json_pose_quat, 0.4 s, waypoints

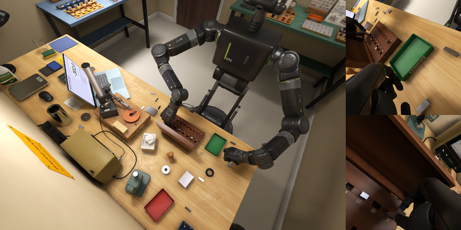R 504 -150 831, -18 -13 -97, 98 -2 -18, 0, tips 15 38 124, 16 57 125, 7 45 63, -11 43 56, -22 42 51. L 485 266 820, 12 7 -99, 17 98 9, 13, tips 17 -27 106, 18 -66 108, 7 -43 74, -10 -40 66, -21 -39 59. Base. Camera 926 139 1712, -45 -29 -84, -59 80 4
{"right": {"position": [0.504, -0.150, 0.831], "rotation": [0.020, -0.705, -0.701, 0.112], "gripper": 0.000, "thumb": [0.015, 0.038, 0.124], "index": [0.016, 0.057, 0.125], "middle": [0.007, 0.045, 0.063], "ring": [-0.011, 0.043, 0.056], "little": [-0.022, 0.042, 0.051]}, "left": {"position": [0.485, 0.266, 0.820], "rotation": [0.059, 0.087, 0.994, 0.040], "gripper": 0.013, "thumb": [0.017, -0.027, 0.106], "index": [0.018, -0.066, 0.108], "middle": [0.007, -0.043, 0.074], "ring": [-0.010, -0.040, 0.066], "little": [-0.021, -0.039, 0.059]}, "base": [0.000, 0.000, 0.000]}

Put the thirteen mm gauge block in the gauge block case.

{"right": {"thumb": [0.016, 0.047, 0.121], "index": [0.018, 0.047, 0.122], "ring": [-0.011, 0.043, 0.055], "little": [-0.021, 0.041, 0.052]}, "left": {"position": [0.492, 0.285, 0.803], "rotation": [-0.001, -0.018, 0.999, -0.032], "thumb": [0.017, -0.026, 0.106], "index": [0.018, -0.066, 0.107], "ring": [-0.010, -0.040, 0.065], "little": [-0.021, -0.040, 0.059]}}
